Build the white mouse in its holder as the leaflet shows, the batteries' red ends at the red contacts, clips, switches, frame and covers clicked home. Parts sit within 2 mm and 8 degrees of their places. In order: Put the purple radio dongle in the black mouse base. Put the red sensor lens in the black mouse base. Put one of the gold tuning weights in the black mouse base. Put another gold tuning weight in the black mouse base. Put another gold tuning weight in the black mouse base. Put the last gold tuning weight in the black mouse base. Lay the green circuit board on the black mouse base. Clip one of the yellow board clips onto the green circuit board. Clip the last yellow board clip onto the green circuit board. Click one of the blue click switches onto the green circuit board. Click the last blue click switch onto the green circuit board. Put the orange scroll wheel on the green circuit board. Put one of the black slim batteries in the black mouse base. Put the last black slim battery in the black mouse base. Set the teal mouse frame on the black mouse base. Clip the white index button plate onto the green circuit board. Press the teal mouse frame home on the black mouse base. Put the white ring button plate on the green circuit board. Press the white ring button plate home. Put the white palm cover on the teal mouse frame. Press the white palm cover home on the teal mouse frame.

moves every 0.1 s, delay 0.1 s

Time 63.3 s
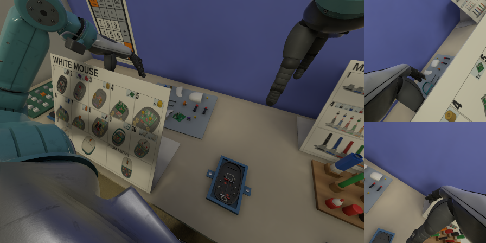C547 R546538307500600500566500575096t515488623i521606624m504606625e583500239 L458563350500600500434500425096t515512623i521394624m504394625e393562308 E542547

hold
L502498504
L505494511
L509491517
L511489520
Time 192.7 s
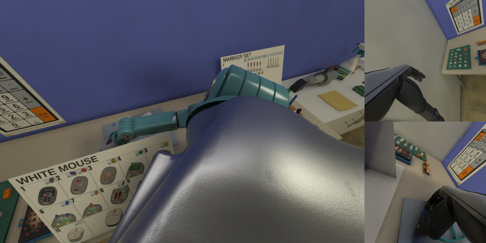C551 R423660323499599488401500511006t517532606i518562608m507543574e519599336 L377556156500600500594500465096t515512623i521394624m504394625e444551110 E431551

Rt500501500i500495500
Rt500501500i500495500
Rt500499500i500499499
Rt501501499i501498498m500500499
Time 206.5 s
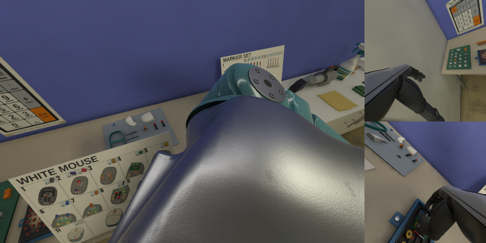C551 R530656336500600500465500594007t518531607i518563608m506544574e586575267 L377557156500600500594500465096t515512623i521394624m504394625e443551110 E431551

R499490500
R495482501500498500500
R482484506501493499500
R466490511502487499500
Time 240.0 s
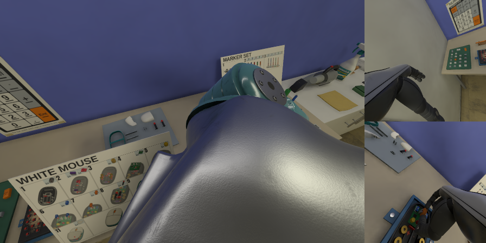C551 R534656337500600499471500596012t517528606i518565608m507545563e577581256 L377556156500600500594500465096t515512623i521394624m504394625e443551110 E431551

Rt500499500m500500507
Rm500500506
Rm499500506
hold
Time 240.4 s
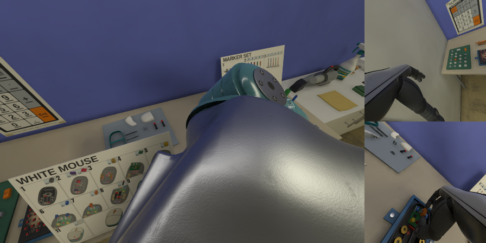C551 R534656337500600500471500596016t517525606i517569608m507544569e577581256 L377556156500600500594500465096t515512623i521394624m504394625e443551110 E431551

hold
R500490500m500500501e508492504
R498482501e512488508
R488483508500503500500e509499516
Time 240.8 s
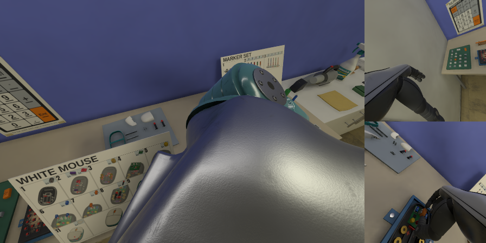C551 R534654337500600500471500596016t517525606i517569608m506544573e578580257 L377556156500600500594500465096t515512623i521394624m504394625e443551110 E431551

R476488517500505500500m500500501e502515528
R464492526500507500500e497528543
R456494532500509500500e486538551
R453496534500510500500e480539560
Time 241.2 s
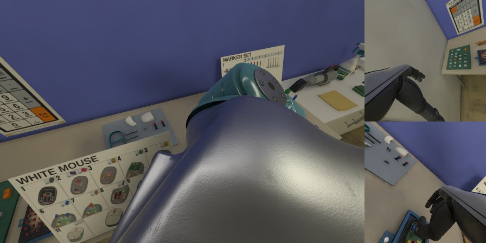C551 R525648343500600499478501597016t517525606i517569608m506543574e580584268 L377556156500600500594500465096t515512623i521394624m504394625e443551110 E431551

R453497534500510500500e474534563
R456497532500509499500e466532552
R461498528501508499500e460528537
R471499520501506500500e467520524
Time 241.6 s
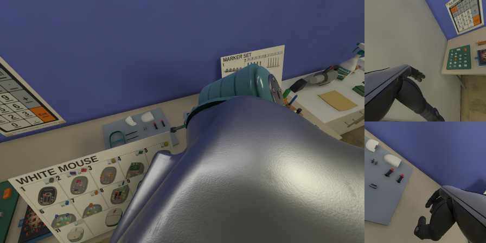C551 R505647357500600499492501600016t517525606i517569608m506543574e568600292 L377556156500600500594500465096t515512623i521394624m504394625e443551110 E431551

R481499513500504500500
R491499507
R497500502
hold
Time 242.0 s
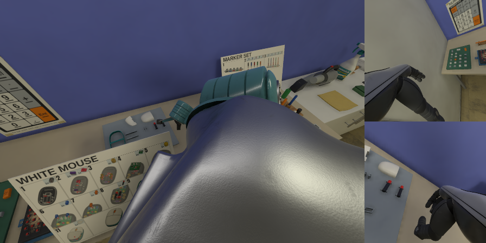C551 R496646364500600500499500600016t517525606i517569608m506543574e558606300 L377556156500600500594500465096t515512623i521394624m504394625e443551110 E431551

hold
hold
Re509491514
R499500500e518482528
